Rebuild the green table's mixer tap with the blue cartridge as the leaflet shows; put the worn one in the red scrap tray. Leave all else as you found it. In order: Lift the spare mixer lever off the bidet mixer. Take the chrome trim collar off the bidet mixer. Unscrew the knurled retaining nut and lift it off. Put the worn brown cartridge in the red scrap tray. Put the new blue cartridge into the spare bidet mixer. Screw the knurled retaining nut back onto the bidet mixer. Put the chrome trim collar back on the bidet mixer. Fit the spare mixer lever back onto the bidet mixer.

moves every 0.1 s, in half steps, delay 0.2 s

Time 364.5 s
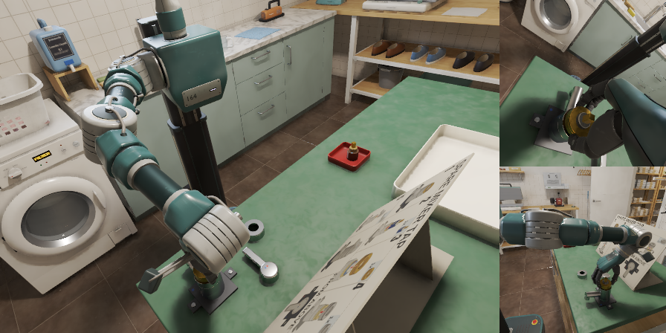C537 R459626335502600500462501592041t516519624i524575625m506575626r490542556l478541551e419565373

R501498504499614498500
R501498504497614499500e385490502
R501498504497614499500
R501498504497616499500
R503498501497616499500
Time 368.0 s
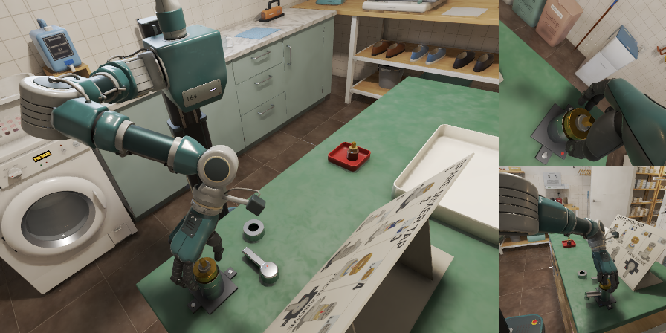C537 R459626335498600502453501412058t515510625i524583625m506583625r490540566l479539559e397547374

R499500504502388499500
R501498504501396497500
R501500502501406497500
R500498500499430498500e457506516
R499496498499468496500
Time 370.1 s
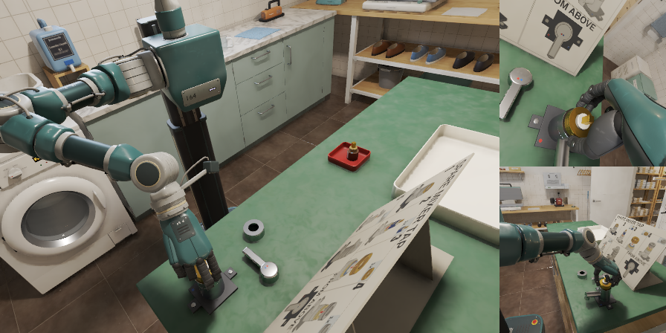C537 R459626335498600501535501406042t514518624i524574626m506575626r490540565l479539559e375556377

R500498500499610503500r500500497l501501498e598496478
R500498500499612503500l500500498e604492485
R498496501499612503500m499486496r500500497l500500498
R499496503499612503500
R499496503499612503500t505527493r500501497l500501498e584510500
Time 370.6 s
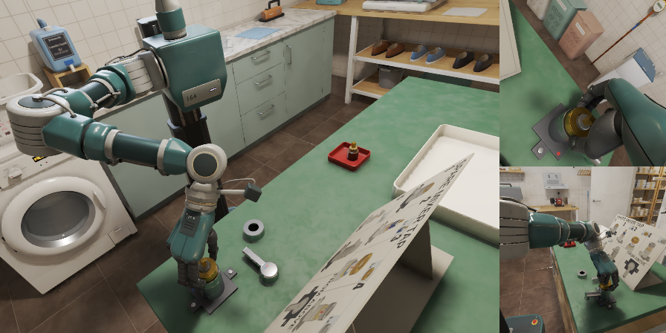C537 R460626335499600502438501422040t514518624i524573625m507574625r490540561l479540555e400555373

R499496503501610502500e580498505
R501496502499610503500e573500510
R501496502498610501500r499501498l500501498
R501496502498610501500
R501496502500610500500
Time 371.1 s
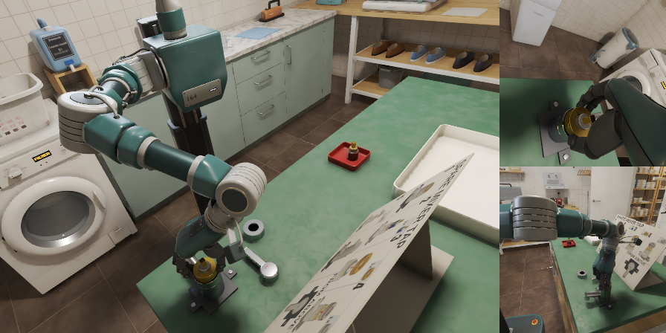C537 R460626335501600502401500515040t515519624i524574625m506574625r490541558l479541553e419558373

R501496502498610501500t503525494r500502499
R501496502498608501500
R501496502497592499500e480514496
R501496502497578499500
R501498502499570498500
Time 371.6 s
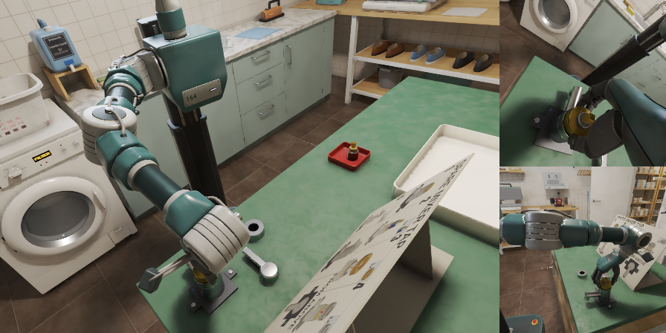C537 R459626335502600501460500592040t516519624i524574625m506575626r490543556l478542551e419565373

R501498502499568498500
R501498502497570499500
R501498502497568499500
R503498501497550499500
R501498504500484500500
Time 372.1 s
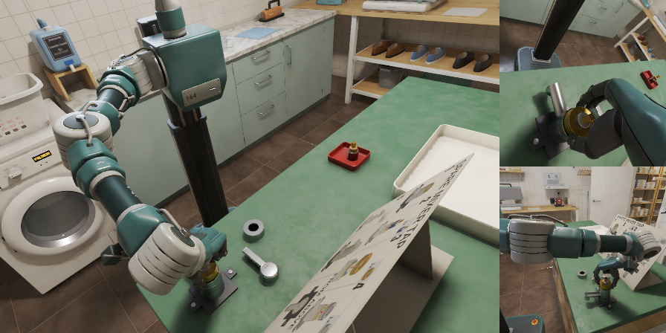C537 R459626335502600499525500597040t515519624i524574625m506574625r490543556l478541551e403566372

hold
hold
Rt499526493
hold
R499498503t499517497i499491499m500492498
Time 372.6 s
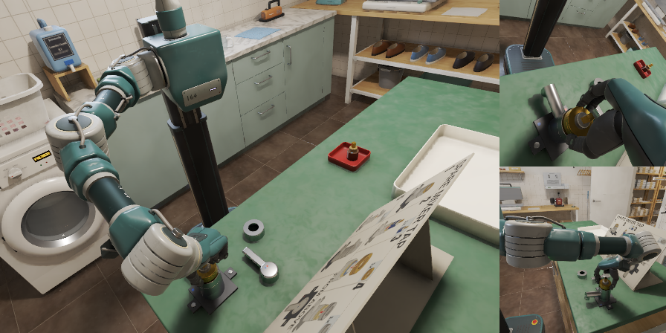C537 R460626335501600500523500597040t518519624i523574625m506573625r490543556l478541551e405566372

R499496503t500504500i500498500m500498500
Rt501499500i500501500m500501500
Rt501498500i500501500m500501500
Rt500498500i500502500m500501500
Rt500498500i500502500m500502500
Rt499494500i500506500m500506500r500499502l500499501
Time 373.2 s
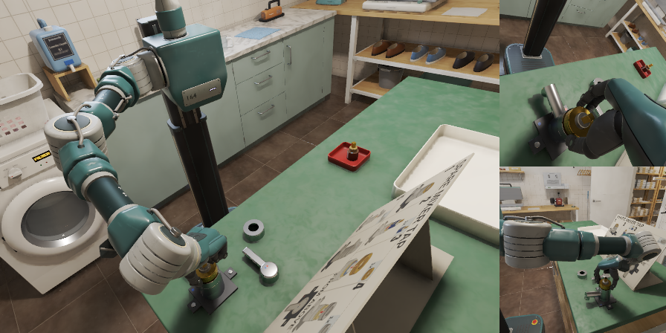C537 R459626335502600499523500597045t518516625i524577626m505576626r490543556l478541551e405566372

R501498504t498490500i500511500m501513499r500496503l501497503
R501492504t498486500i500515500m501516500r500499505l501498505
R501472504t498488500r500499504
R502448506r500502505
R502428508500502500500r500499505l500500502
R511428520501506502500
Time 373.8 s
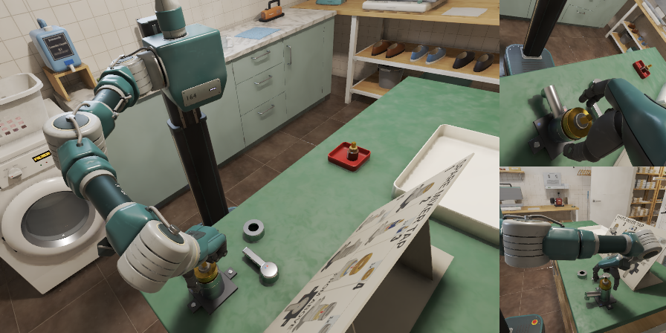C537 R459620335502600499523500597078t515500625i524593626m506593626r490541561l479539556e405563372

R528454548501518502500r500499503l500500502
R545486572500528500500
R552506582500532500500l500500502
R555514583500534500500e466492505
R555518585500534500500
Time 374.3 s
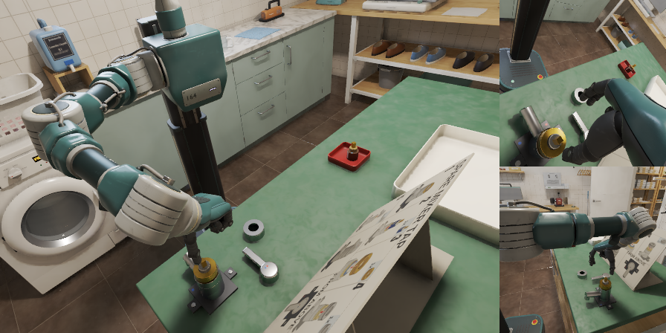C537 R466610346501600499538500593079t515499625i524593626m506594626r490540566l478539558e396558372

R553520586500534500500
R550528581500532500500
R544536570501528497500
R530552547501518497500
R514562523500510500500
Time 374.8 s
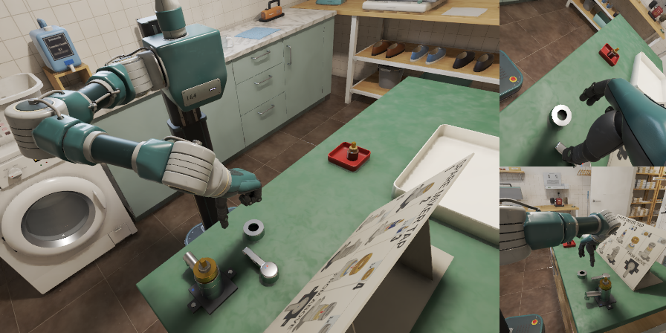C537 R480616368499600499564501577079t515499625i524593626m506594626r490540566l478539559e392557373

R503556510500504500500
R502540506
R499520504
hold
hold
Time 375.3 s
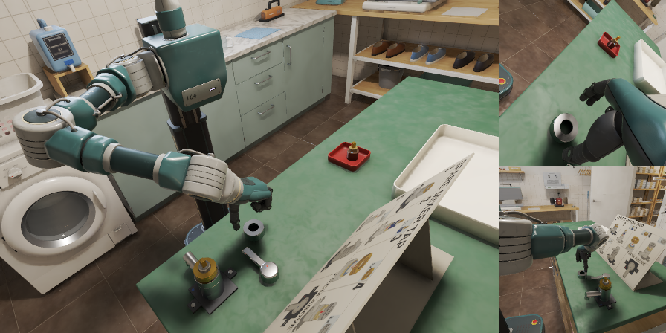C537 R483630372500600500569500572079t515499625i524593626m506594626r490540566l478539559e393562372

hold
R501518504t500503500i500498500m500497500
R501536504t500504500i500497500m500495500
R501544504
R501544504t500504500i500497500m500495500
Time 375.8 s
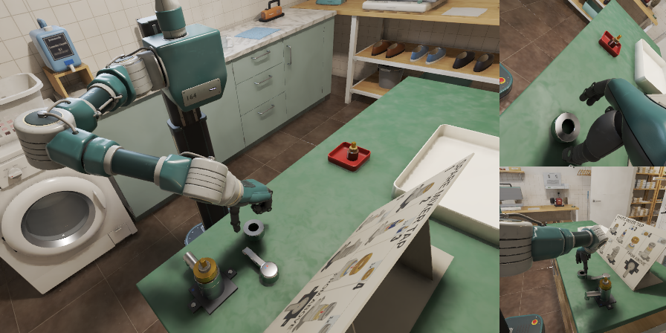C537 R483634372500600500569500572075t515502625i524592626m506591626r490540566l478539559e393564372

R501536502t500504500i500497500m500495500
R499526503m500495500
R499512503t500503500i500497500m500495500
R501504504t500504500i500497500m500495500
Rm500495500
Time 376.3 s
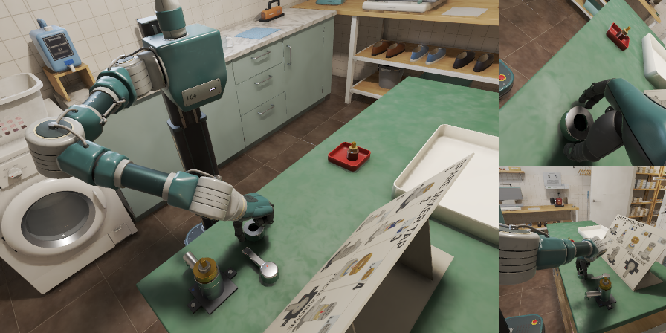C537 R483642372500600500569500572065t515506625i524588626m506585626r490540566l478539559e394568372

Rt500504500i500497500m500494500
Rt500504500i500497500m500494500
Ri500497500m500494500
Rt500504500i500496500m500494500
Rt500499500i500496500m500499500
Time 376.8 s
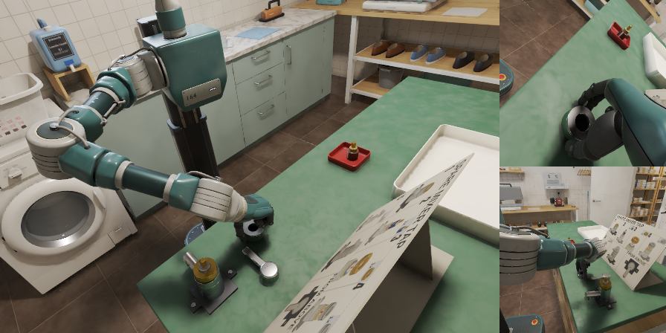C537 R483642372500600500569500572054t515511625i524583626m506576626r490540566l478539559e394568372

Ri500496499m500500499
Ri500495500
Ri500495500
R501496502i500495500
R501478502i500494500
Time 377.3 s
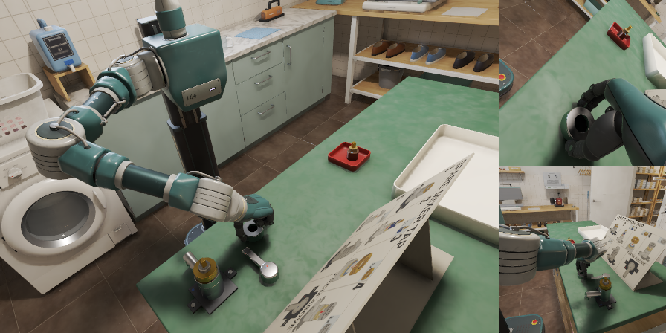C537 R483642372500600500569500572051t516510625i523577625m506575625r490540566l478539559e394568372

R501458502i500494500
R501438502t500509499i500497499m500497499
R501424502t501525496i499491497m500490497r500500497l501500498
R497412497t503540490i498484495m499483494
R492408490t503540489i498480495m499482494r500500497l501501497e491456505
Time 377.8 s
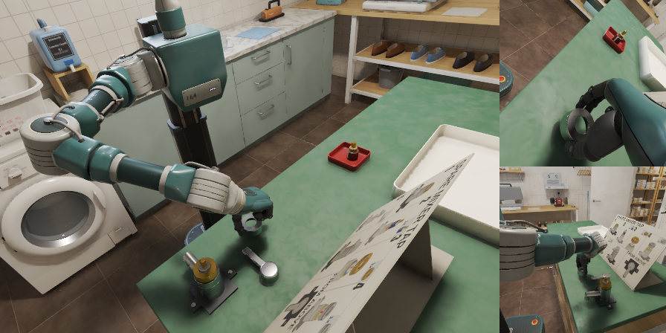C537 R483632372500600499569500572048t515511624i524573626m506574625r490540566l478539559e392562372

R478424465t504540488i498478494m499480493r500500497l501501497
R462444441r500500497
R453464427499500503500i497478494r500500497l500500498
R450478424496500506500r500500497l500500498
R449482422492500507500
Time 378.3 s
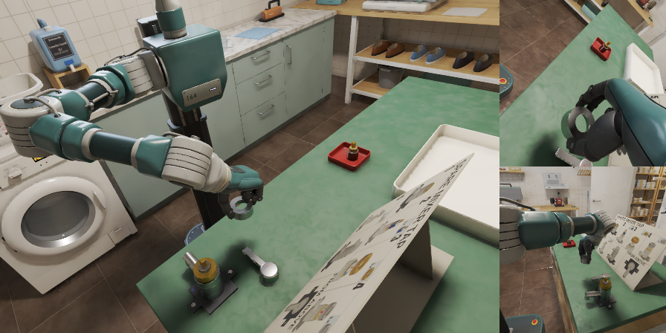C537 R475612360500600499569501572044t516514624i525573625m505573624r490540561l479540555e388555374

R449484422492500507500r500501497l500501498
R452490425492500509500
R457500434492500509500
R472524459492500507500t502540489r499501498l500501498
R489546485494500506500t502537490i498479494m501482494
